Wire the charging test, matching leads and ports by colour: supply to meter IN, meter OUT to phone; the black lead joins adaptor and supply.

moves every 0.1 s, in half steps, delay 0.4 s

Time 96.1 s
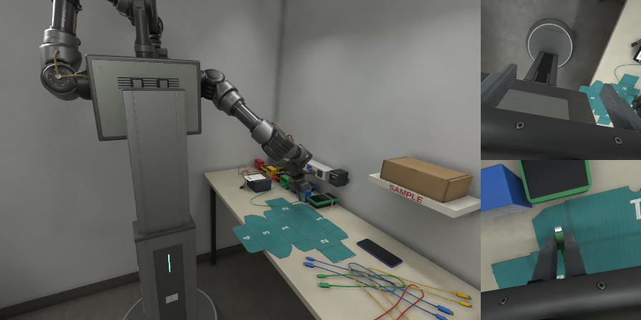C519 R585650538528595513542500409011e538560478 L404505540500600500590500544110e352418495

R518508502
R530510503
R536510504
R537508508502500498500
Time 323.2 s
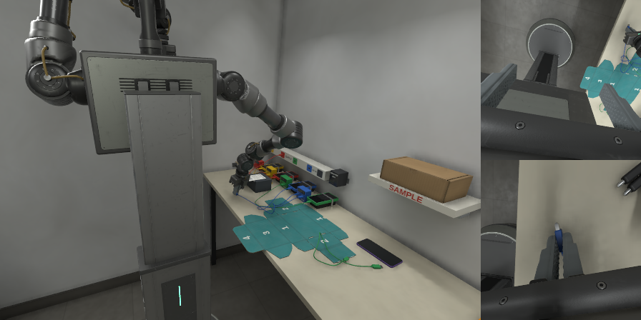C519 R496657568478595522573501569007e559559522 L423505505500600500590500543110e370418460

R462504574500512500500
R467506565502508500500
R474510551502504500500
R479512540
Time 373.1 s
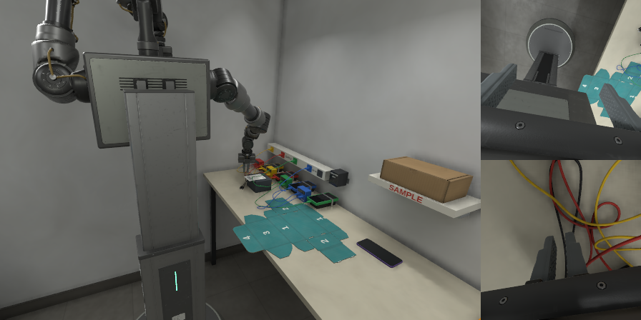C519 R512650636499598520600500507014e526554568 L415505519500600500590500544110e363418474

R495540506
R498530504
R500518502
R500512500
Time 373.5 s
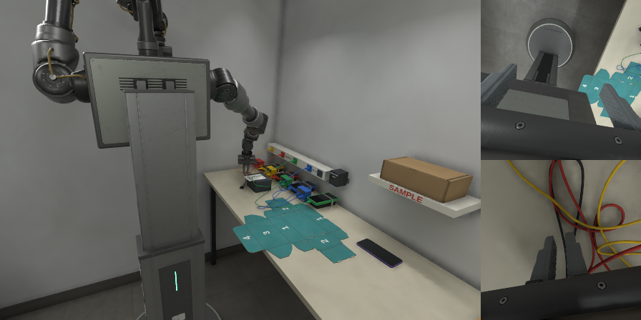C519 R512654637498598520600500507014e522556570 L415505519500600500590500544110e363418474

hold
hold
hold
R500500498498500500486
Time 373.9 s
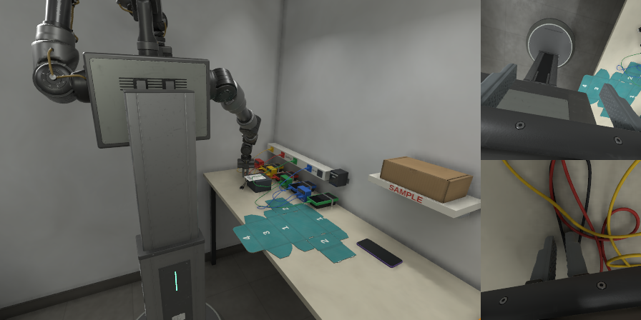C519 R511661638498598520600500507014e514559572 L415505519500600500590500544110e363418474

hold
hold
hold
hold
hold
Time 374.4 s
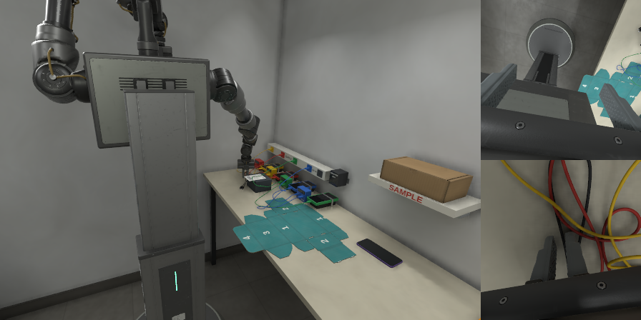C519 R512661637499598520600500507014e513559572 L415505519500600500590500544110e363418474

hold
R494498499
R485494494
R466490484502494500500
R449490474502486500500
R430490464504476500500
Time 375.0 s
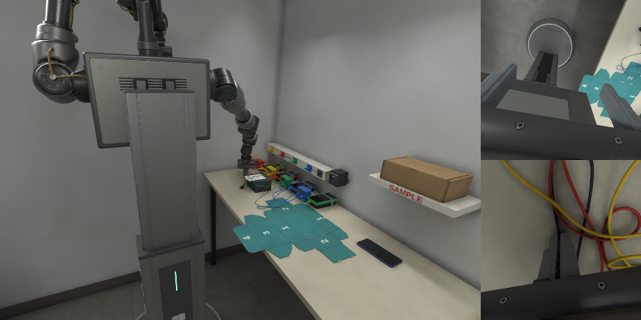C519 R511661637499598519600500507002e512559572 L415505519500600500590500544110e363418474

R416494456504468500500e535502478
R415496446506460503500
R422496439506454503500
R438496423506448505500
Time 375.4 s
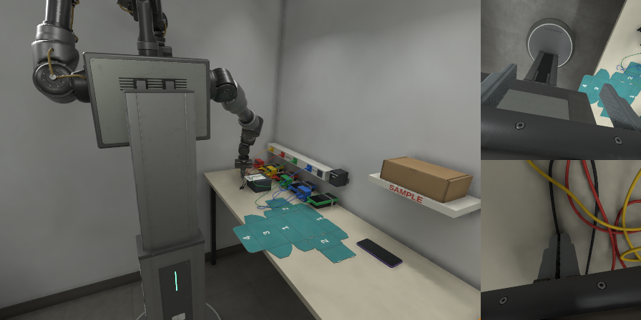C519 R506660635498598520599500511002e518559569 L415505519500600500590500544110e363418474

R452494408506440505500
R466494394504436504500
R476492391504436504500
R492490388504438504500
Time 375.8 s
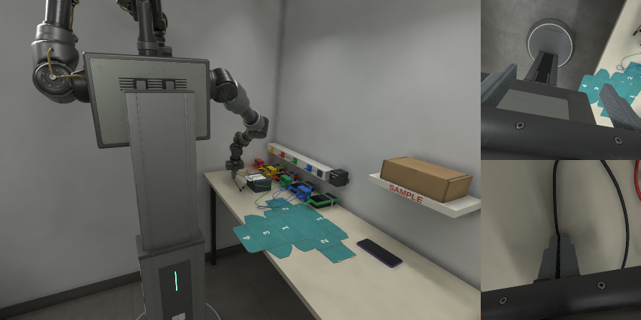C519 R490659625492597523594499535002e526560564 L415505519500600500590500544110e363418474

R511488384502440504500
R529486382500440502500
R542486380498442500500
R545486380500444500500
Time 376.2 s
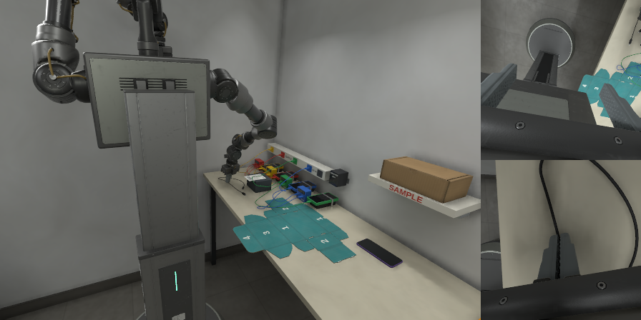C519 R483658605481596520572499570002e537557558 L415505519500600500590500544110e363418474

R546486378500444502500
R546484378500444500500
R545484380498446500500
R547486382498452500500
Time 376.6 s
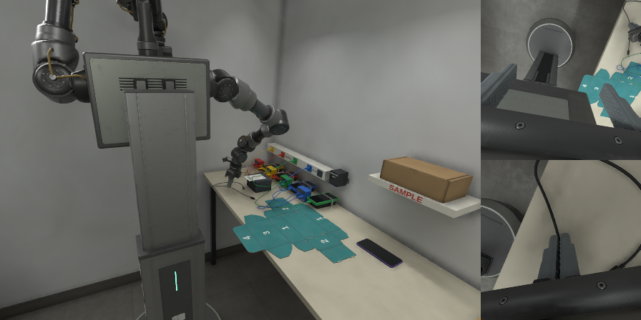C519 R487655583473596512538499592002e549549551 L415505519500600500590500544110e363418474

R549490385498460500500
R553492381500466500500
R553492383500468500500
R553490385500470500500
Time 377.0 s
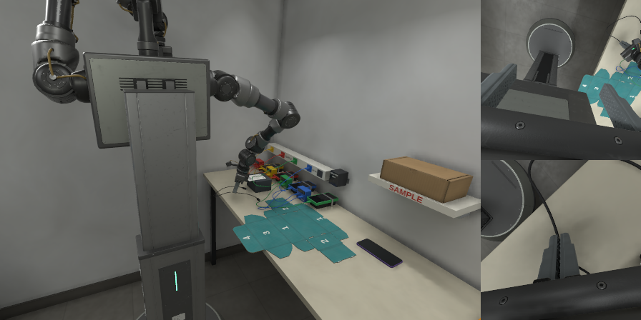C519 R496652559471596501502500600002e558539545 L415505519500600500590500544110e363418474

R553490383500470500500
R555492383500472500500
R553492383500472500500
R553492383500470500500
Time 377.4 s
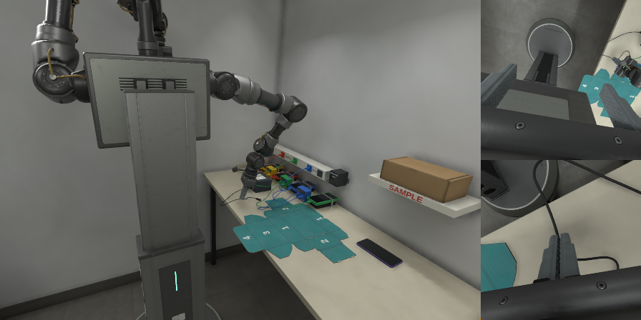C519 R507650536472596493477500597002e563532541 L415505519500600500590500544110e363418474

R553492385500470500500
R553492387498472500500
R550492393498474500500
R538494416500478500500e504512482
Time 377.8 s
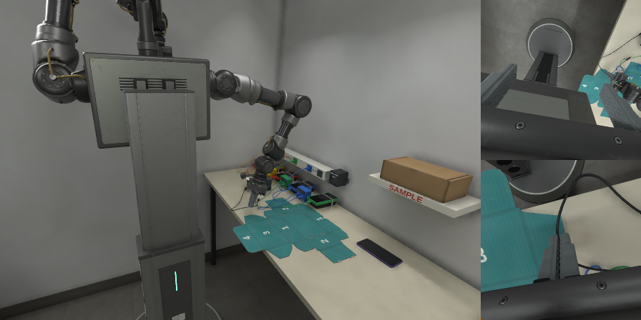C519 R516649516473596488460500592002e566528537 L415505519500600500590500544110e363418474

R525496442500484500500
R513498473
R505498489
hold
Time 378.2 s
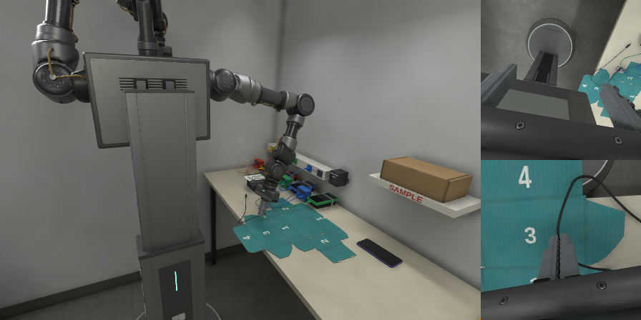C519 R528647492476596482441500581002e568528532 L415505519500600500590500544110e363418474

hold
hold
hold
hold
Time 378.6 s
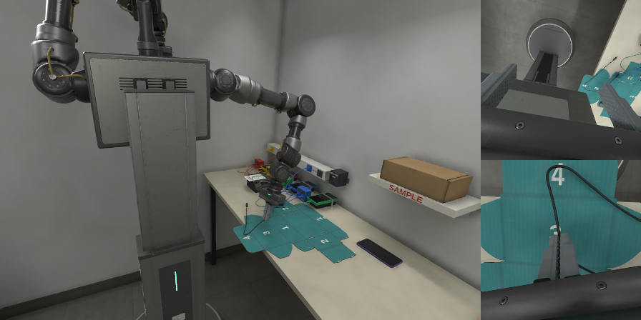C519 R532646484477596481436500577002e568530530 L415505519500600500590500544110e363418474

hold
hold
hold
hold
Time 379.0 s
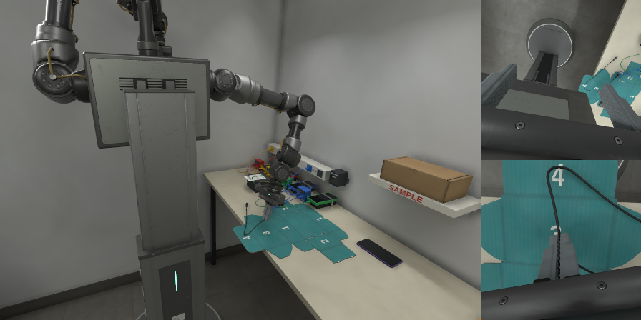C519 R531646484477596481436500577002e568530530 L415505519500600500590500544110e363418474

R500500500
hold
hold
R502494504
